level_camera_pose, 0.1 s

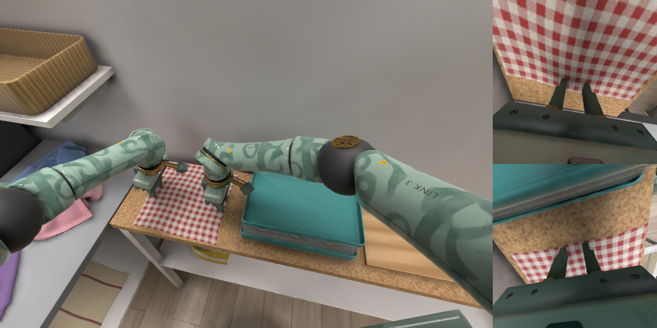R -73 609 359, 0 100 0, -23 0 -97, 29. L -286 607 410, -20 98 6, -23 1 -97, 30. Base. Head -8 50. Camera 622, 0 77 64, 100 0 0
R482652340500600500477500403029 L429652352480598506477501403030 B500500500 E500500

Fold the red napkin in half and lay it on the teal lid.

R482653340500600500477500403026 L428653352480598506477501403028
